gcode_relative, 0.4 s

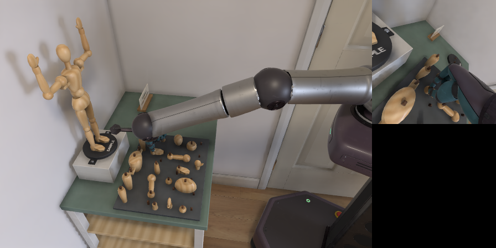R 676 301 55, 0 0 -100, 52 -86 0, 0, tips 15 38 124, 16 56 126, 6 44 68, -10 40 60, -22 41 54. Camera 218 763 745, 41 -62 -67, -84 -55 -1

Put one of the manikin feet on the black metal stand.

G91 G1 X-0.2 Y-0.1 Z21.9
M100 (ring) 0.2 1.6 -1.3
